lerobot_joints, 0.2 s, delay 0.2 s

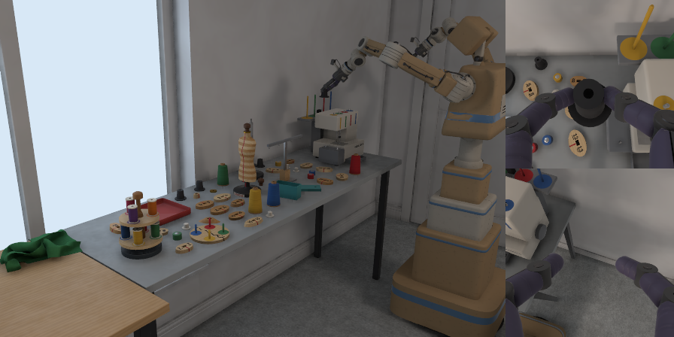R joints 142 53 -99 104 -77 10 -140, 490 -317 487, 68 19 -71, 26 -96 0, 47, tips 0 -32 146, 0 32 147. L joints 123 28 -110 73 -61 -4 -134, 645 280 395, 71 0 -71, 0 -100 0, 21, tips 0 18 145, 0 -19 146. Torso joints 483. Base. Camera -538 2344 721, 59 -75 -30, -78 -62 0
{"right_j1.pos": 142.0, "right_j2.pos": 53.5, "right_j3.pos": -98.5, "right_j4.pos": 103.9, "right_j5.pos": -77.5, "right_j6.pos": 9.7, "right_j7.pos": -139.8, "right_grip.pos": 38, "right_thumb_x.pos": 0.0, "right_thumb_y.pos": -32.2, "right_thumb_z.pos": 146.2, "right_index_x.pos": 0.0, "right_index_y.pos": 31.8, "right_index_z.pos": 146.8, "left_j1.pos": 122.8, "left_j2.pos": 28.0, "left_j3.pos": -110.4, "left_j4.pos": 72.6, "left_j5.pos": -60.8, "left_j6.pos": -3.9, "left_j7.pos": -134.3, "left_grip.pos": 16, "left_thumb_x.pos": 0.0, "left_thumb_y.pos": 18.2, "left_thumb_z.pos": 144.8, "left_index_x.pos": 0.0, "left_index_y.pos": -19.1, "left_index_z.pos": 145.9, "t1.pos": 483.0, "forward.pos": 0.0, "left.pos": 0.0, "turn_left.pos": 0.0}

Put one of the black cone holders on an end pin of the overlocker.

{"right_j1.pos": 142.0, "right_j2.pos": 53.5, "right_j3.pos": -98.5, "right_j4.pos": 104.0, "right_j5.pos": -77.5, "right_j6.pos": 9.6, "right_j7.pos": -139.8, "right_grip.pos": 38, "right_thumb_x.pos": 0.0, "right_thumb_y.pos": -32.4, "right_thumb_z.pos": 146.2, "right_index_x.pos": 0.0, "right_index_y.pos": 32.3, "right_index_z.pos": 146.8, "left_j1.pos": 122.8, "left_j2.pos": 28.0, "left_j3.pos": -110.4, "left_j4.pos": 72.6, "left_j5.pos": -60.8, "left_j6.pos": -3.9, "left_j7.pos": -134.3, "left_grip.pos": 5, "left_thumb_x.pos": 0.0, "left_thumb_y.pos": -5.7, "left_thumb_z.pos": 133.9, "left_index_x.pos": 0.0, "left_index_y.pos": 18.1, "left_index_z.pos": 125.5, "t1.pos": 483.0, "forward.pos": -12.5, "left.pos": -99.3, "turn_left.pos": -1.4}
